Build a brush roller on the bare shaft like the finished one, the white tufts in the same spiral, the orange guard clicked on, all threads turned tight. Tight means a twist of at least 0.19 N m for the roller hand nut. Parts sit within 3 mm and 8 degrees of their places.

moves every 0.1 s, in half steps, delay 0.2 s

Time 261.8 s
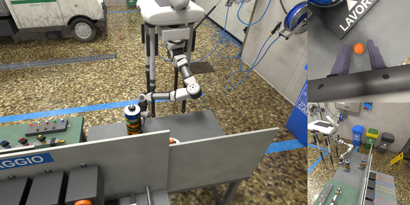C539 R467761499484591461407500538026e561681503

hold
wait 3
R500480500
R500456500
R504432498
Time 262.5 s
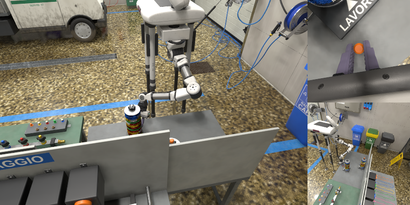C539 R467761499484591461407500538019e561681503

R504414496
R505402493
R504396491
R505394488
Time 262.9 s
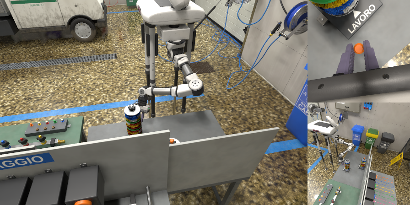C539 R468745498484590461407500538019e564674502

R506392486e508432498
R504394482e509434500
R503394479
R500396473
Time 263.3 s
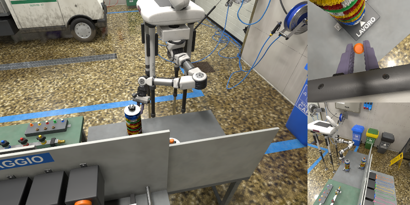C539 R469721496484590461407500538019e567661501

R498396470
R494398465499498498500
R490402458
R481408449500500500500
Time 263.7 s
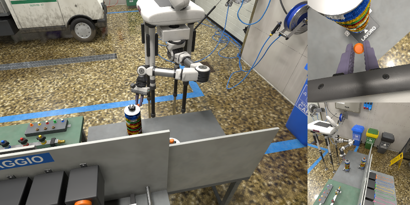C539 R469698490484591461407500537019e569649502

R478414442e475458499
R474434435e471466496
R475456432
R479480441
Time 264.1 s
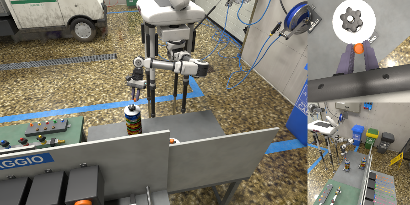C539 R465679479484591461407500537019e565640502

R487496457
R496500478
hold
hold
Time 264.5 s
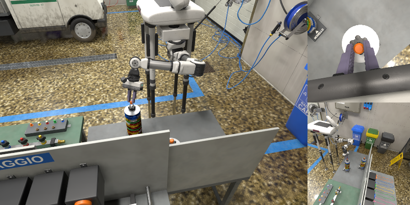C539 R461675468484591461407500537019e560638501

R500502500
hold
hold
R500506500
R499510498
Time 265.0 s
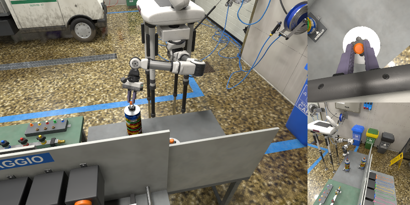C539 R461675467484591461407500537019e559638500

R499516498
R500518500
R500516500
R500512500
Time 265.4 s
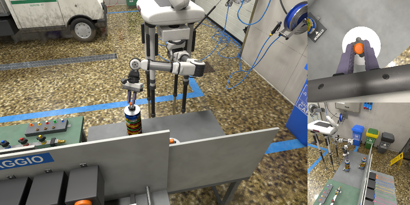C539 R461677467484591461407500537019e559639500

R500510500
R500510500
R500514500
R499518498
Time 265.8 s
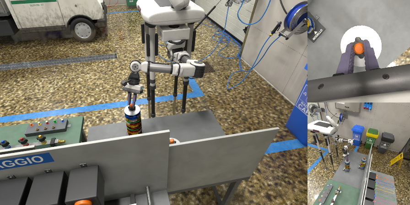C539 R461680467484591461407500537019e560641500

R499522498
R499526498
R498526496
R498526496
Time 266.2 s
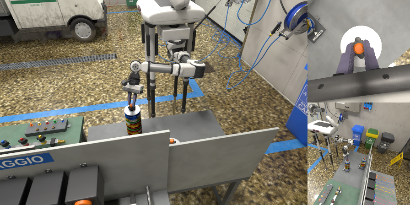C539 R461680467484590460407500537019e560641500

hold
hold
R499518498
R499510498e498494501
R500502500
